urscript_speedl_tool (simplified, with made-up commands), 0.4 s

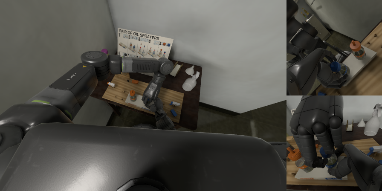R 37 617 252, -62 67 41, 55 0 84, 39, tips 15 18 125, 24 72 126, 7 72 126, -11 43 56, -22 42 51. L 31 549 253, -1 100 -1, 55 1 83, 41, tips 15 -19 124, 24 -74 125, 6 -75 125, -10 -41 64, -22 -40 58. Base. Head 4 64. Camera 1427, 0 90 44, 100 0 0

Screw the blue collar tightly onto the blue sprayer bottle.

right: speedl(in_tool([0.000, 0.000, 0.000, 0.00, 0.00, 0.00]), a=5)
right: rq_move(189)
right: set_thumb([0.000, 0.000, 0.000])
right: set_index([0.000, 0.000, 0.000])
right: set_middle([0.000, 0.000, 0.000])
right: set_ring([0.000, 0.000, 0.000])
right: set_little([0.000, 0.000, 0.000])
left: speedl(in_tool([0.001, 0.000, 0.000, 0.00, -0.01, -1.11]), a=5)
left: rq_move(147)
left: set_thumb([0.000, 0.000, 0.000])
left: set_index([0.000, 0.000, 0.000])
left: set_middle([0.000, 0.000, 0.000])
left: set_ring([0.000, 0.002, 0.003])
left: set_little([0.000, 0.000, 0.000])
set_base([0.000, 0.000, 0.000])
set_head([0.00, 0.00])
